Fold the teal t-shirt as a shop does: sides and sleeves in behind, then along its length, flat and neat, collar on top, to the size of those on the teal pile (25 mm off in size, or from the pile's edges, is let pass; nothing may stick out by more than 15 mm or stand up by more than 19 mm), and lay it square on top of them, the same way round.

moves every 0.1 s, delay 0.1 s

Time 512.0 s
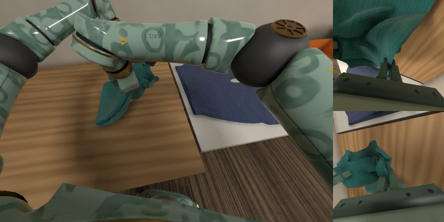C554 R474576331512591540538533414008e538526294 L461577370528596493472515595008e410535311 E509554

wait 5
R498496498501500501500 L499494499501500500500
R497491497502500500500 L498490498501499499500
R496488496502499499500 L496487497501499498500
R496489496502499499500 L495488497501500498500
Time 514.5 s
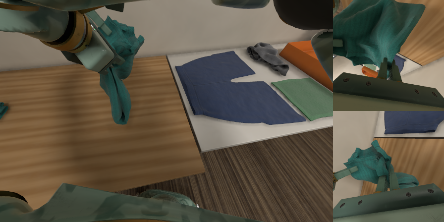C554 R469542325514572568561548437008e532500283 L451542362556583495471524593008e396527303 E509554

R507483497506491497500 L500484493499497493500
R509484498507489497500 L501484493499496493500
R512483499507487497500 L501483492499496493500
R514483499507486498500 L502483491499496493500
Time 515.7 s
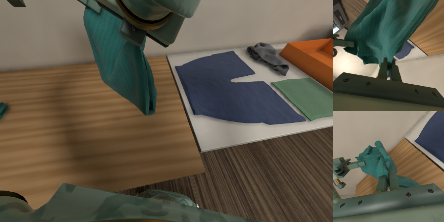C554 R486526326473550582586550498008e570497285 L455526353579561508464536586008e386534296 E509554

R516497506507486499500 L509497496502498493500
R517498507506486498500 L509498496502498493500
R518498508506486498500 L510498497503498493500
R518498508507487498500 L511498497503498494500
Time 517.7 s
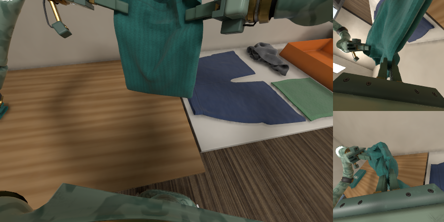C554 R514524338427532561569529566007e615524271 L474524349592534522469527591008e386550295 E509554

hold
hold
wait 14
B500502500
B498506502
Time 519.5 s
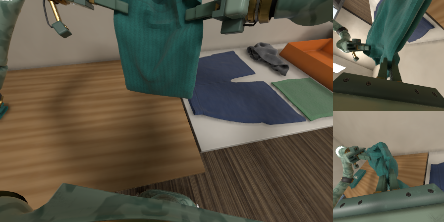C554 R514524338427532561569530566007e615524271 L474524349592534521469527591008e386549295 E509554

B496513505
R498499499 B493521508
B491528511
B489534513
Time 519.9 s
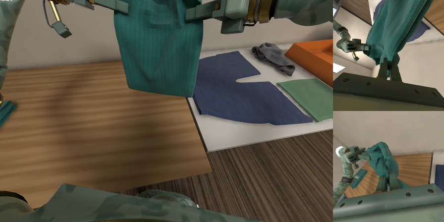C554 R514524339427532561569530566007e616524271 L474524349592534521469527591008e387549295 E509554

B488539515
B487544517
B485547518
B484550519
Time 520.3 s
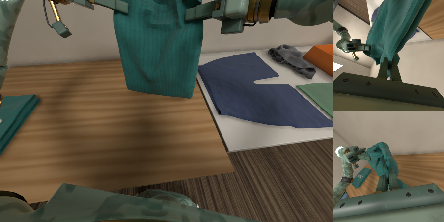C554 R514524339427532561569530566007e618524271 L474524349592534521469527591008e389549296 E509554

B484552520
B483553521
B483552520
B484550519
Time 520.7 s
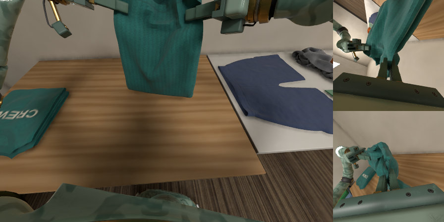C555 R514524339427532561569530566007e618524270 L474524349592534521469527591008e389549296 E509554

B485548518
B486545518
B487541516
B489535514
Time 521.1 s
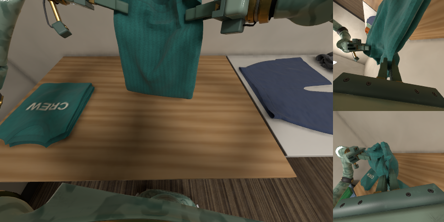C554 R514524339428532561569529566007e618524271 L474524349592534521469527591008e389550296 E509554

B491530511
B493523509
B495517506
B497509504
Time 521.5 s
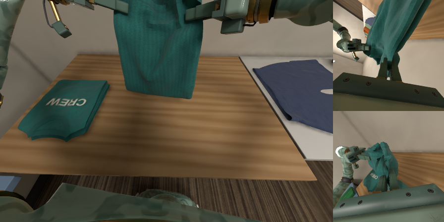C554 R514524339428532561569529566007e616524271 L474524349592534521469527591008e387550295 E509554

B499505502
B500507503
B501516506
B501526510
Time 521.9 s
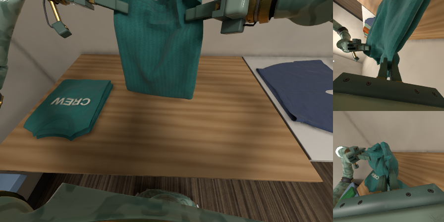C554 R514524339427532561569530566007e615524271 L474524349592534521469527591008e386549295 E509554

B500535513
B500542516
B500549518
B501554520
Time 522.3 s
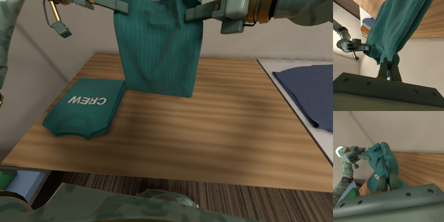C554 R514524339427532561569530566007e617524270 L474524349592534521469527591008e388550295 E509554

B501558522
B500560523
B500561523
B500560523
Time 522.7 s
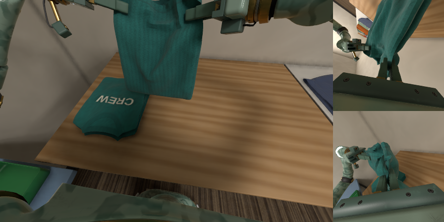C555 R514524339427532561569530566007e618524270 L474524349592534521469527591008e389549295 E509554

B500558522
B501554520
B501549519
B500544517
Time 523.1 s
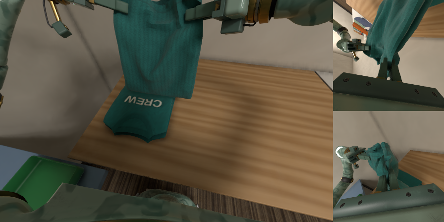C554 R514524339428532561569529566007e618524270 L474524349592534521469527591008e389550295 E509554

B500536514
B501527510
L503499499500500500497 B501518507
B500509503
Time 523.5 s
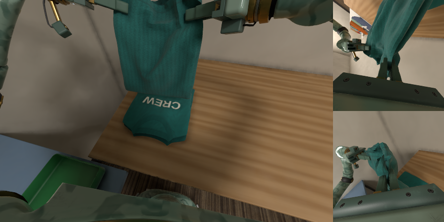C554 R514524339428532561569529566007e616524271 L474524349592534521469527591008e387550295 E509554

hold
hold
hold
hold
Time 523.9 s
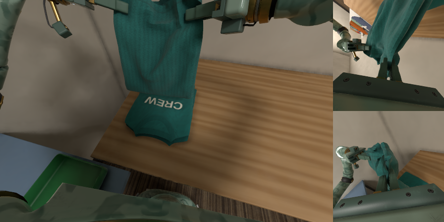C554 R514524339428532561569529566007e614524271 L474524349592534521469527591008e385550295 E509554

hold
hold
hold
hold
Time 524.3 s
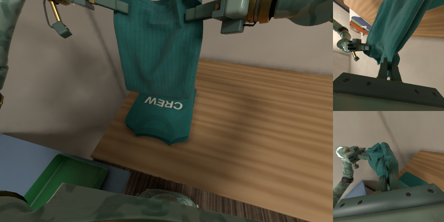C554 R514524339428532561569529566007e615524271 L474524349592534521469527591008e386550295 E509554

hold
hold
hold
hold
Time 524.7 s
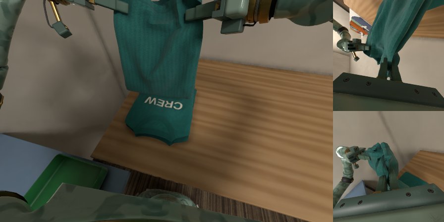C554 R514524339428532561569529566007e615524271 L474524349592534521469527591008e386550295 E509554

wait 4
R501500501501499500500 L501500501501500500500
R502501504503499499500 L502501504502500499500
R503502507504499499500 L503502507503500499500
R503503508504499499500 L503503509504500499500
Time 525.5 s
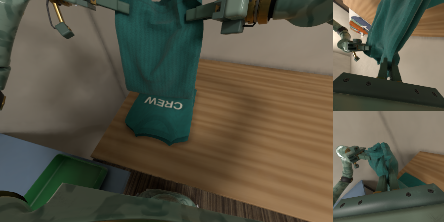C554 R514525340427531561569527568007e615525271 L475524350592532521470526592008e386550295 E509554

R504504511505499499500 L504504511505501498500
R505504513506499499500 L505504513505501498500
R506505515506499499500 L505504515505501498500
R506505515506499499500 L505505515506501498500
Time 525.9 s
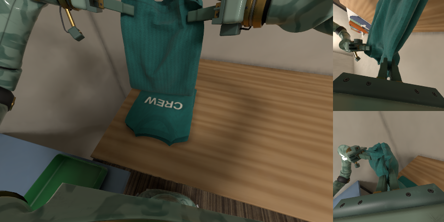C554 R516526345427528562568521570007e615527272 L477526356593529522472520594008e389552297 E509554

R506505515507499499500 L506505515507502497500
R505505515507498499500 L506505516507502497500
R506505515507498499500 L506505516506501498500
R506504516507499499500 L506505516506501498500
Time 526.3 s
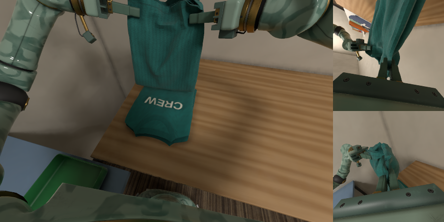C554 R519529352426523563567513573007e614530273 L479529363595523522475512596008e393555299 E509554

R506505515507499499500 L505504515507501498500
R506505515507499499500 L506504515507501498500
R506505515507499499500 L506505516507501498500
R506504516507499499500 L506505516507502498500
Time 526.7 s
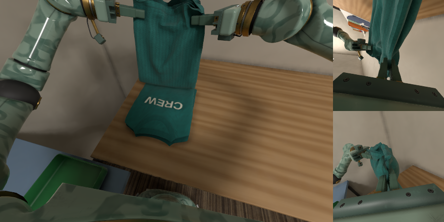C554 R522532359425519564566504575007e613534274 L482532369596519521478504597008e398557302 E509554

R506505516507499498500 L505505515507502498500
R506505515507499498500 L505504515506501498500
R506505515507499499500 L506504515506501498500
R506506515507499499500 L506504515507501498500
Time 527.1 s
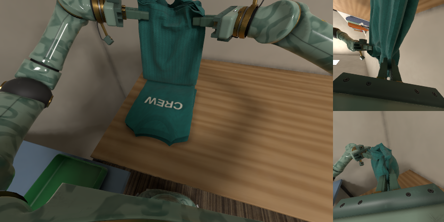C554 R524534366425514564564495576007e611539276 L484534376597514520480495598008e404558305 E509554

R506505515507499498500 L506505515507501499500
R506504514506499498500 L505505515506501499500
R505503512506499499500 L505503512505501499500
R504503510505499499500 L504503510505501499500
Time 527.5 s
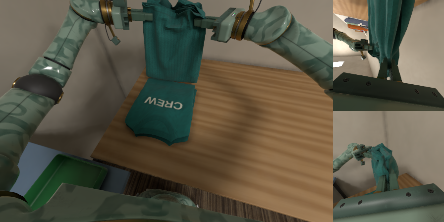C554 R527537372424510564563487577007e608546279 L487537383598510519482487598008e411558308 E509554

R503502507504500499500 L502502507504501499500
R502501505503500499500 L502501505
hold
L500499500501500500500
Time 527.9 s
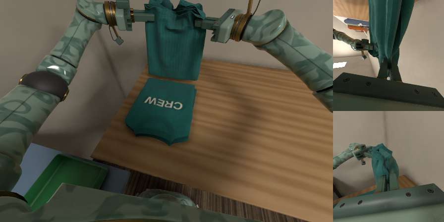C554 R528538376424508564562482576007e605550280 L488538386598508518484483597008e415557310 E509554

L500499499
hold
hold
hold
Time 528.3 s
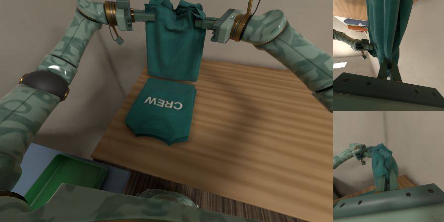C554 R528538376424508564562482576007e605550280 L488538386598508518484482597008e415557310 E509554

hold
hold
hold
hold
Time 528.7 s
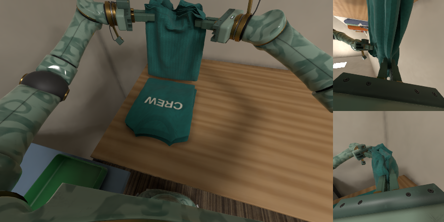C554 R528538376424508564562482576007e605550280 L488538386598508518484482597008e415557310 E509554

hold
R500500499501499500500 L499501498501500500500
R499502498 L499503498502501499500
R499505497502498499500 L499505497503501499500
R499506496503498499500 L499506497503501499500
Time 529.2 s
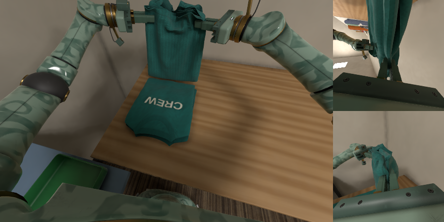C554 R528539375423508563561481577007e605551280 L488539386598507517484481597008e415557310 E509554

R499507496503498499500 L499507496504502500500
R499508495504498499500 L499508495504502500500
R499510494505498498500 L499510494504502499500
R499511493505498498500 L498511493505502499500
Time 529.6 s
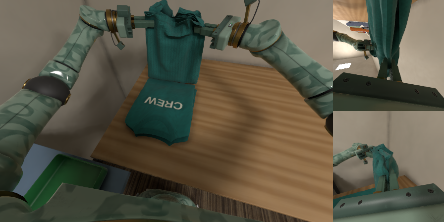C554 R527543374421506561558476578007e605555279 L488543384599506515486476596008e415560309 E509554

R498512492504497498500 L498512492505503499500
R497512490504496499500 L498513491505504500500
R497513489505496498500 L497513489505504500500
R497513489505497498500 L497513488505503500500
